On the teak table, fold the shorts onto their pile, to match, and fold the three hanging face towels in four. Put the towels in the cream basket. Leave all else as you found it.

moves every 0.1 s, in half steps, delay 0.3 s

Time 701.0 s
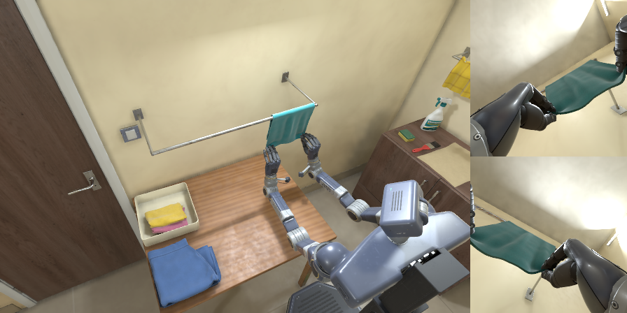C546 R589750530448448568522415452000t514537625i521549625m506550627r488547622l473548609e656805448 L545752510479448583477585547000t515463625i522449626m502449625r488453622l472451609e572803409

hold
Li496524488
hold
hold
R504494493497500500500 L503494494
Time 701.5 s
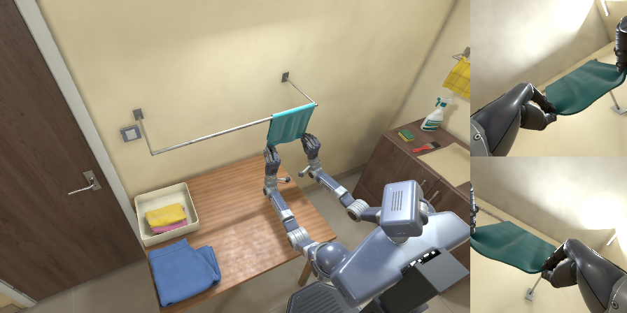C546 R589750530448448568522415452000t514537625i521549625m506550627r488547622l473548609e656805448 L545752510480448583477585547000t516463625i522449626m507448625r488453622l472451609e573804409

R505490489 L504490487499500499500
R511480480494500497500 L509480479496500499500
R515470473493500496500 L512470470494500497500
R522460463489500495500 L516458460490500496500
R524454457487500493500m499486492 L517450453487500493500
R524448454487500493500 L520444450487500493500
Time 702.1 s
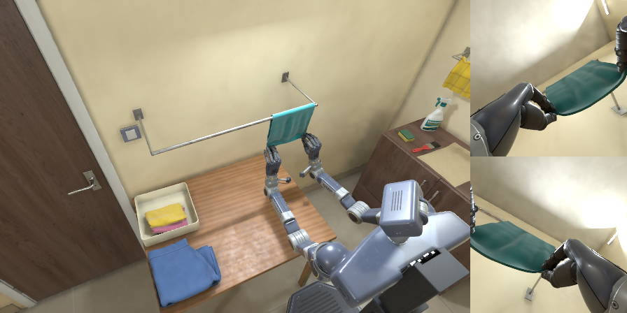C546 R590748528448450569522414454000t514537625i521549625m506550627r488547622l473548609e657808446 L546750508479450584478586546000t516463625i522449626m507448625r488453622l472451609e574806406

R523444456487500493500 L518442451487500493500
R520440458487500493500 L517440456487500493500
R519438460486500495500 L517440458487500493500
R519438463486500495500 L519438460487500493500
R517438464487500493500 L517436461487500493500
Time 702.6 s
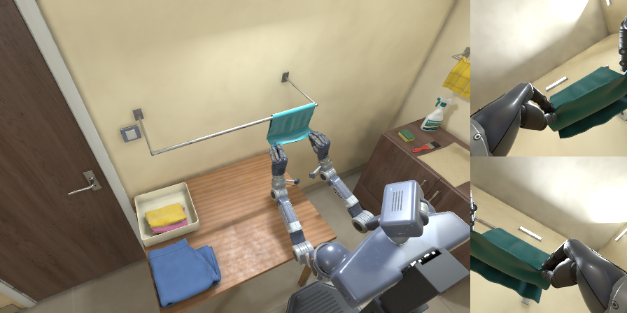C546 R596736517445462575516408465000t514537625i521549625m504550627r488547622l473548609e663815437 L550737497477461589482592536000t516463625i522449626m507449625r488453622l472451609e578815396

R516436463489500495500 L516432463489500495500
R515434464489500495500 L517432464489500495500
R515434467487500493500 L515432464487500493500
R516432466487502493500 L515432464487500493500
R516434466489502495500 L516432466487500493500
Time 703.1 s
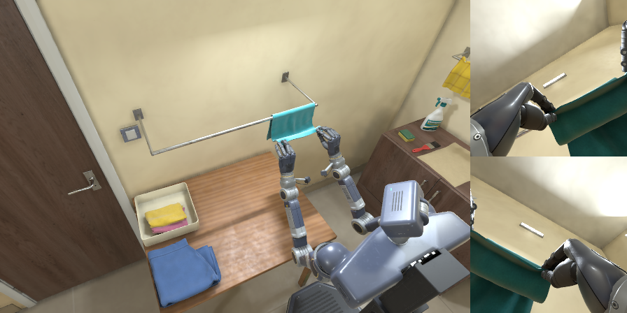C546 R600720508443475578511403477000t514537625i521549625m504550627r488547622l473548609e661815436 L555720487475474593488596524000t516463625i522449626m507449625r488453622l472451609e576815395

R515434467489500495500 L517434464487500493500
R516434468487500493500 L517434464487500493500
R517434467487500493500 L517432467486500495500
R516436468486500495500 L516432468486500495500
R515438470489500495500 L513436469487498493500
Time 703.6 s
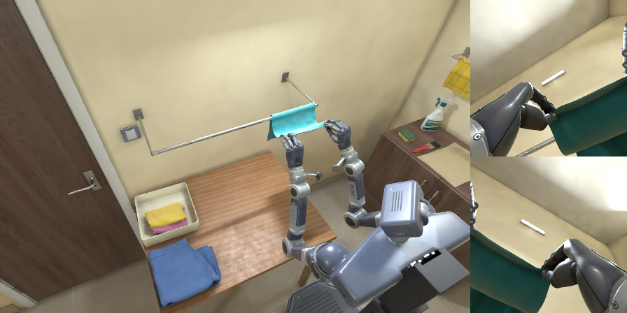C546 R604702500442488581505401489000t514537625i521549625m504550627r488547622l473548609e651807442 L559703478474487596495599512000t516463625i522449626m507449625r488453622l472451609e565807403

R512446473491500495500 L512444473489500495500
R511456477493500496500 L511454477491500497500
R507468484494500497500 L507468484494500497500
R504480490496500499500 L505480491497500497500
R503490494 L503490494
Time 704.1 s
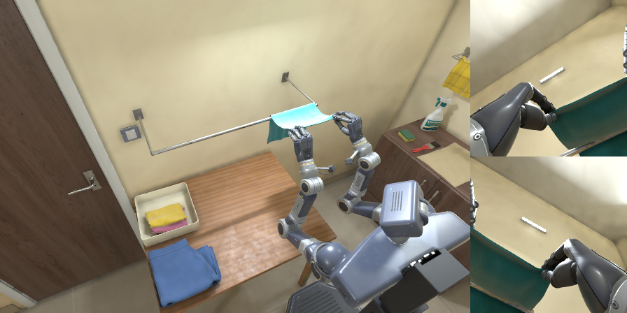C546 R608686492442500581500400500000t514537625i521549625m504550627r488547622l473548609e640790452 L563686470474500596500600500000t516463625i522449626m507449625r488453622l472451609e560788417

hold
hold
hold
hold
R500494497 L503494497
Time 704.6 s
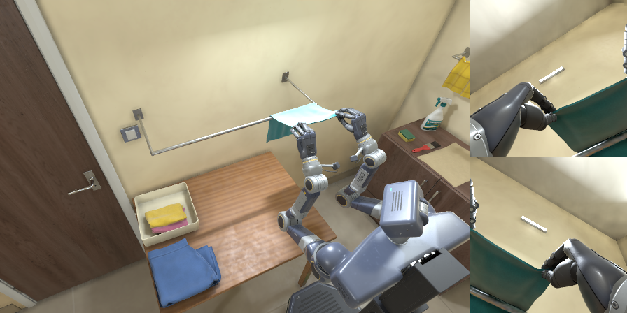C546 R609682490442503581499400503000t514537625i521549625m504550627r488547622l473548609e638783455 L564682468473503596501600497000t516463625i522449626m507449625r488453622l472451609e560782420

R500484497e500486500 L503486497e503488500
R501474496e501476499 L503474497e503476500
R503466497e501468499 L501464496e501468499
R503458497e500460500 L501456496e500460500
R500448497e499450504 L500448497e500450503
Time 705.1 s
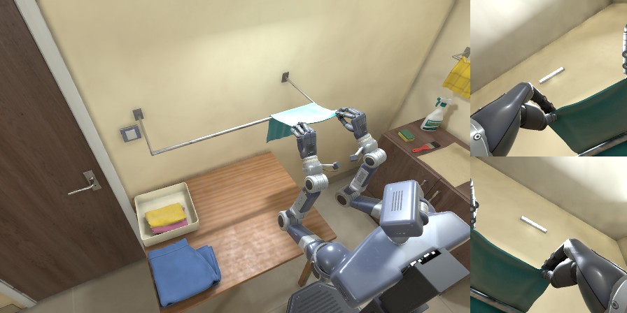C546 R608680490442503581499400503000t514537625i521549625m504550627r488547622l473548609e637781455 L564680469473503596501600497000t516463625i522449626m507449625r488453622l472451609e560780421

R500450497e499450504 L500450497e499452501
R503456497e501458501 L500458497e499458501
R503462497e501464499 L501464499e499464499
R503460497e500464500 L501462499e500464500
R501464496e501466499 L501464496e500466497
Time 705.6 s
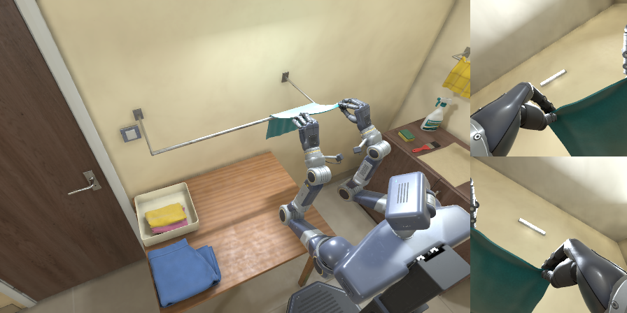C546 R608669490442504581498400503000t514537625i521549625m504550627r488547622l473548609e637770456 L564668468473503596501600497000t516463625i522449626m507449625r488453622l472451609e561769421

R501462496e501464499 L501462496e500464497
R501458496e500460500 L501458496e500460500
R501460496e500464500 L503460497e500462500
R501464499e501466499 L501464499e500466497
R501460499e501462499 L501462499e499464499
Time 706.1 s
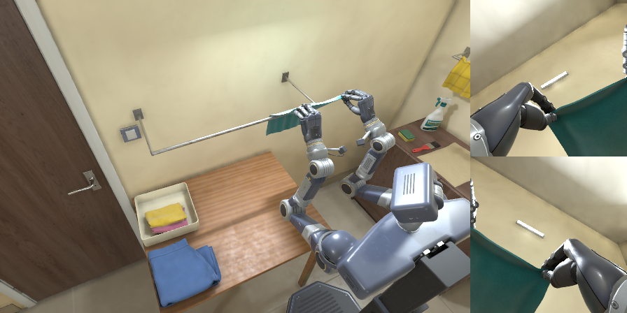C546 R608658490442503581499400503000t514537625i521549625m504550627r488547622l473548609e637759455 L564658468473503596501600497000t516463625i522449626m507449625r488453622l472451609e560758421

R503460497e503462500 L501460496e499462499
R501460496e501462501 L501458496e500460500
R501462496e500464500 L501460496e500462500
R501464496e501466499 L501464496e501466499
R503460497e501462499 L500462497e500464497
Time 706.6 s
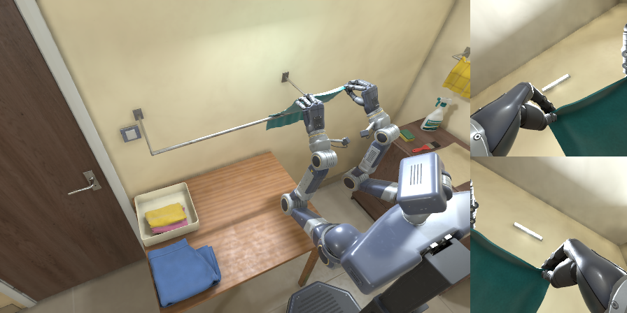C546 R608648490442503581499400503000t514537625i521549625m504550627r488547622l473548609e637749456 L564648469473503596501600497000t516463625i522449626m507449625r488453622l472451609e560748421

R501458499e500460500 L501458499e499460499
R500460497e500462500 L503460497e499462499
R501462496e501464499 L501462496e500464500
R501462496e503464500 L501462496e501464499
R503464497e501466499 L503464497e500466497
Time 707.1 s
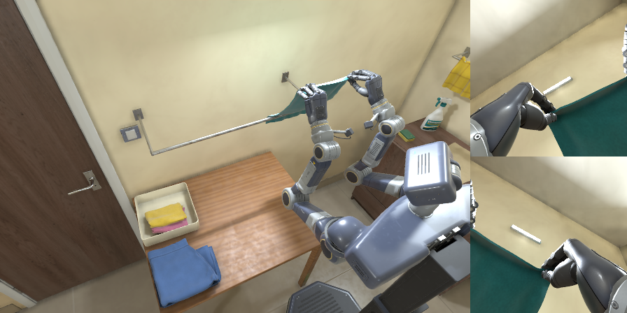C546 R609637490442503581499400503000t514537625i521549625m504550627r488547622l473548609e637738455 L564637469473503596501600497000t516463625i522449626m507449625r488453622l472451609e560737421

R503470497e504472496 L501470499e500472494
R501480496e504482496 L500480497e500482494
L501490496e498492496
Le499498499
hold
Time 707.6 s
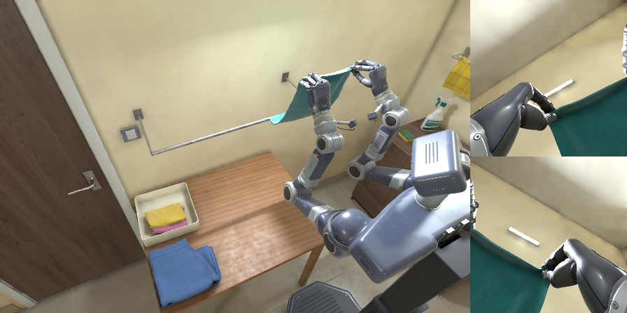C546 R609628490442503581499400503000t514537625i521549625m504550627r488547622l473548609e637729455 L564628469473503596501600497000t516463625i522449626m507449625r488453622l472451609e561728421

R501496499
hold
hold
hold
hold
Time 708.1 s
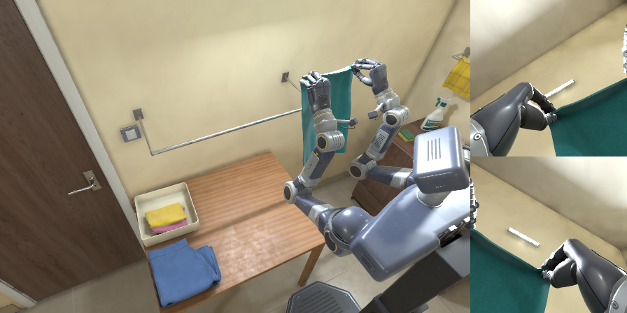C546 R608627490442503581499400503000t514537625i521549625m504550627r488547622l473548609e638728455 L564627469473503596501600497000t516463625i522449626m507449625r488453622l472451609e560727420

hold
hold
hold
hold
hold
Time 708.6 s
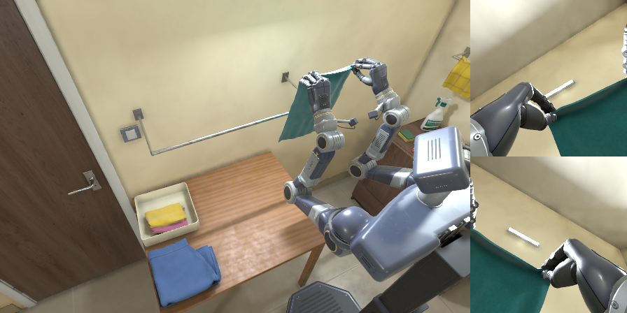C546 R609627490442503581499400503000t514537625i521549625m504550627r488547622l473548609e638728455 L564627468473503596501600497000t516463625i522449626m507449625r488453622l472451609e560727420

B500501502
B503506511
B506516526
B509526543
B512533556
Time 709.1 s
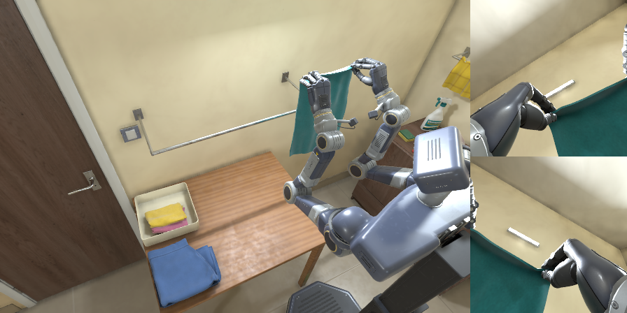C546 R608627490442503581499400503000t514537625i521549625m504550627r488547622l473548609e637728455 L564627468473503596501600497000t516463625i522449626m507449625r488453622l472451609e560727420

B514537563
B513538564
R508496494500502500500 B512535559
B510528548
R521496498 B507519533
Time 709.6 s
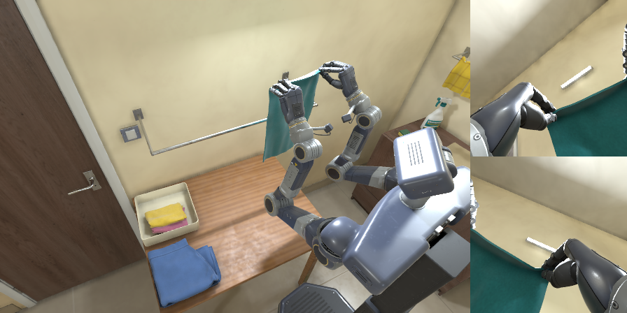C546 R571627482429504570498400503000t514538625i521549625m504550627r488547622l473548609e606728451 L531627453457503590502600497000t516463625i522449626m507449625r488453622l472451609e536727404

L519496507499500501500 B503509516
hold
hold
hold
hold
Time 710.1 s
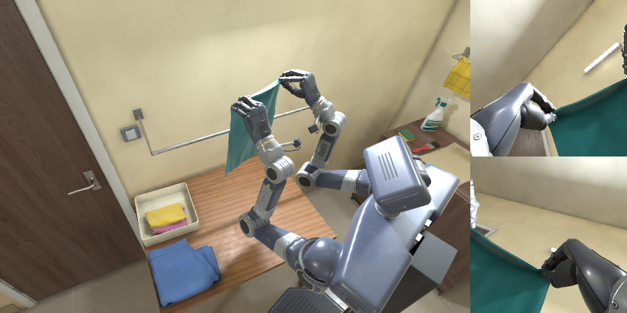C546 R539627466419504559497400502000t514538625i521549625m504550627r488547622l473548609e578728444 L503627432444503583502600498000t516463625i522449626m507449625r488453622l472451609e517727387

hold
hold
hold
hold
hold
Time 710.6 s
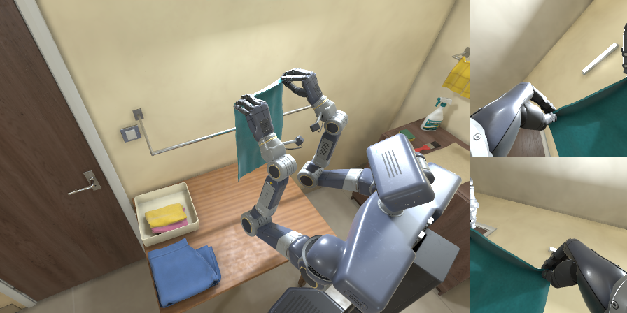C546 R540627468419504559497400503000t514538625i521549625m504550627r488547622l473548609e579728444 L505627434444503583502600497000t516463625i522449626m507449625r488453622l472451609e517727387

hold
hold
R500504497 L500504497
R501516496e500518500 L500516497e499518499
R503528497e500532500 L501528496e499532499
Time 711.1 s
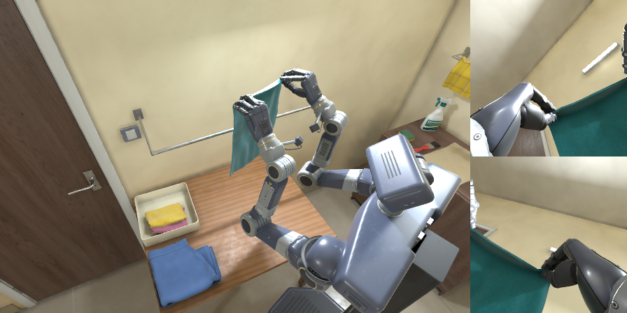C546 R540627468419504559497400503000t514538625i521549625m504550627r488547622l473548609e579728444 L505627434444503583502600497000t516463625i522449626m507449625r488453622l472451609e517727387

R501540499e501542499 L503540497e501542499
R501548499e506552497 L504548498e504552496
R503546497e504548498 L503546500e501550496
R503538497e501542501 L503538497e499542499
R503536497e501540501 L501538496e500540500
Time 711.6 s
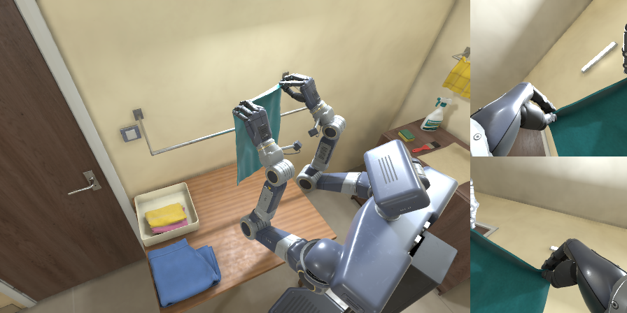C546 R540633468419504559497400503000t514538625i521549625m504550627r488547622l473548609e579734443 L504633433444503583502600497000t516463625i522449626m507449625r488453622l472451609e517733386

R503538497e500542500 L503538497e500542500
R503540497e500542500 L501540499e500542500
R503542497e500544500 L501542499e499544499
R501540499e501542501 L501540499e499542499
R501540499e501542501 L503540497e500542500
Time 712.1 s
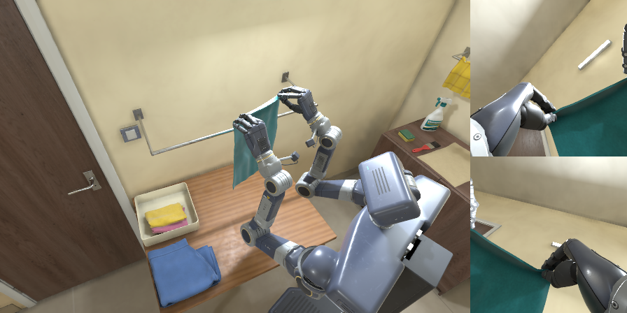C546 R540645468419504559497400503000t514538625i521549625m504550627r488547622l473548609e579746443 L504645433444503583502600498000t516463625i522449626m507449625r488453622l472451609e517745386

R503540497e500544500 L503540497e500542500
R503540497e500544500 L503540497e500544500
R503536497e499540501 L501536499e499540501
R503530497e496530504 L503528497e496530504
R501516499 L503516497
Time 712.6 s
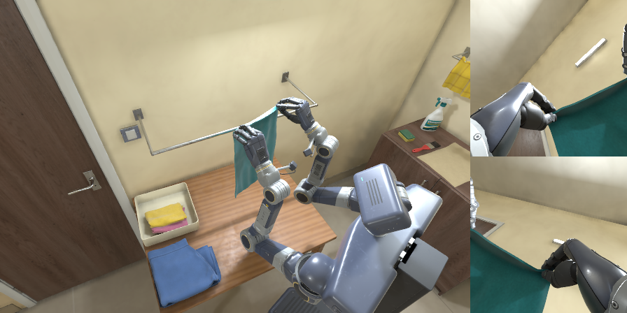C546 R540657468419504559497400503000t514538625i521549625m504550627r488547622l473548609e579758443 L504657433444503583502600498000t516463625i522449626m507449625r488453622l472451609e517757386

R501504499
hold
hold
hold
hold
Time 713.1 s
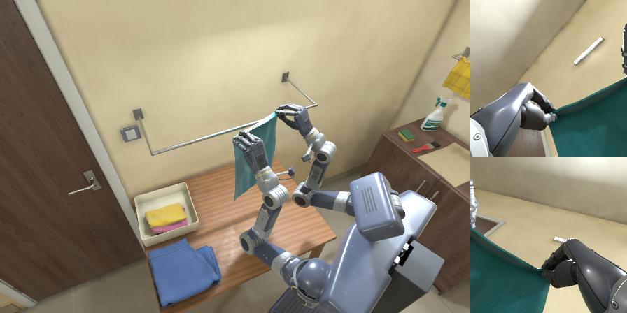C546 R540663468419504559497400503000t514538625i521549625m504550627r488547622l473548609e579764444 L504663433444503583502600497000t516463625i522449626m507449625r488453622l472451609e516763387

hold
hold
hold
hold
hold
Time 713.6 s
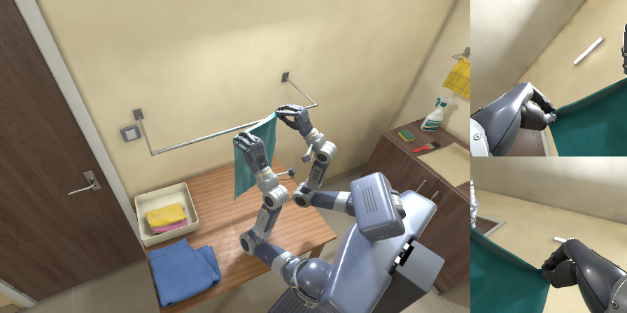C546 R540663468419504559497400503000t514538625i521549625m504550627r488547622l473548609e579764444 L504663433444503583502600497000t516463625i522449626m507449625r488453622l472451609e517763386

hold
hold
hold
hold
hold
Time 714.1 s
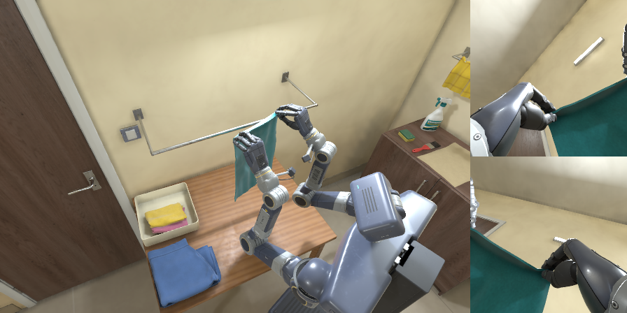C546 R540663468419504559497400503000t514538625i521549625m504550627r488547622l473548609e579764444 L504663433444503583502600497000t516463625i522449626m507449625r488453622l472451609e517763386

hold
hold
hold
hold
hold
hold
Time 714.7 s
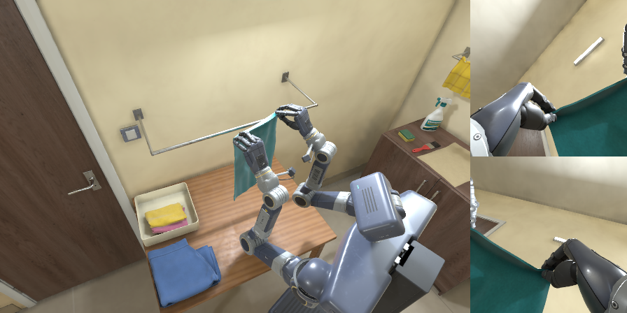C546 R540663468419504559497400503000t514538625i521549625m504550627r488547622l473548609e579764444 L504663433444503583502600497000t516463625i522449626m507449625r488453622l472451609e517763386

hold
hold
hold
hold
hold
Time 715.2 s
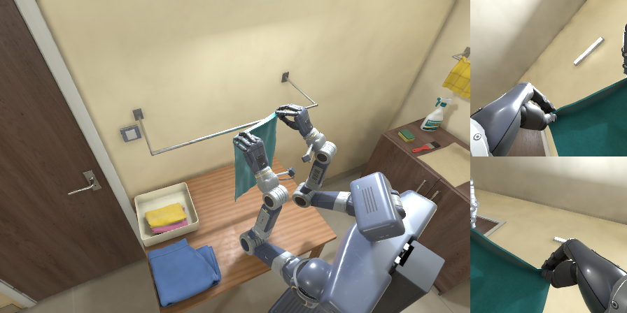C546 R540663468419504559497400503000t514538625i521549625m504550627r488547622l473548609e579764444 L504663433444503583502600497000t516463625i522449626m507449625r488453622l472451609e517763386

R503504497499500499500 L503504497499500499500
R504512498498498496500 L506512497498498496500
R506524500496496493500 L511526494494496492500
R507536501491494489500 L517538494491494489500
R507550501488492483500 L520550494490492485500
R509560503487490482500 L521560492487490482500
R507566504485488481500 L522566491485488481500
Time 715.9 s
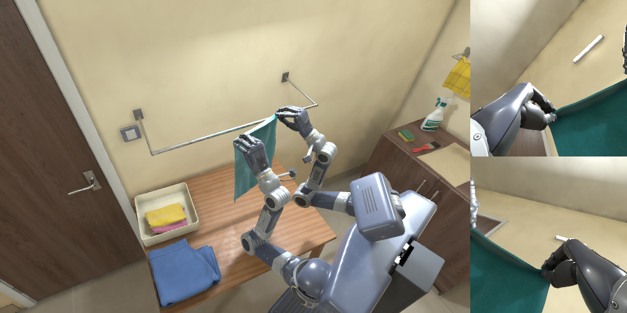C546 R540666468419507558494400504000t514538625i521549625m504550627r488547622l473548609e580765444 L505666433443507582506600495000t516463625i522449626m507449625r488453622l472451609e518764387

R506568503485488478500 L522568491484488479500
R506568503485490478500 L522568491484490479500
R507568501485490478500 L522568491484490479500
R506568503484488479500 L521568490485488478500
R506566503484488479500 L521568490485488478500
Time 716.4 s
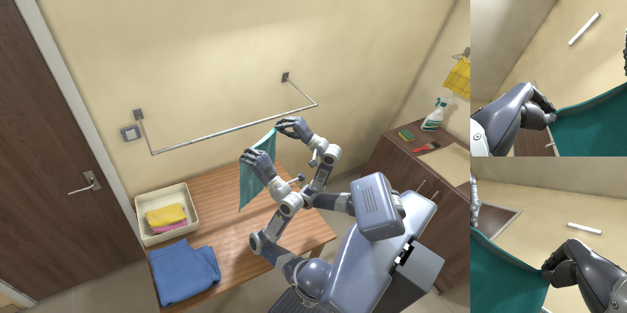C546 R541684469417528548477404515000t514538625i521549625m504550627r488547622l473548609e585771445 L510684431439526575523596485000t516463625i522450626m507449625r488453622l472451609e527770389

R506568503485490478500 L521568492484490479500
R506568503485490478500 L521568492484490479500e520514499
R504568504485490478500 L520568491482488478500e520514499
R504568504485488478500 L520568491484488479500e538520498
R504566504485488481500 L520566491484490479500e559530493
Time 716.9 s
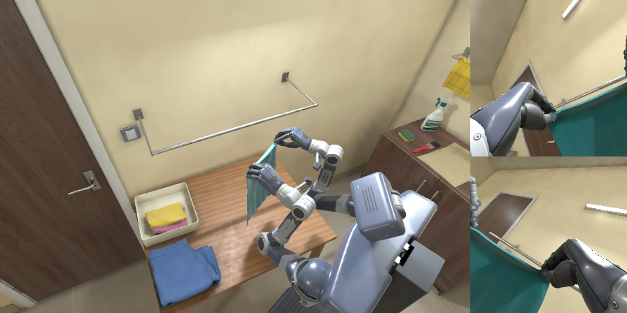C546 R543703470420550534456414525000t514538625i521549625m504550627r488547622l473548609e590777446 L516703429439548563543587476000t516463625i522450626m507449625r488453622l472451609e536775389

R506564503487490482500 L520564491485490481500e568530490
R504554501488492483500 L517554491488490483500e558526489
R503544500490494485500 L513544493491492486500e546520489
R500528500493496490500 L507530496493496490500e534512491
R500516500497496494500 L504518496494498495500e522508494
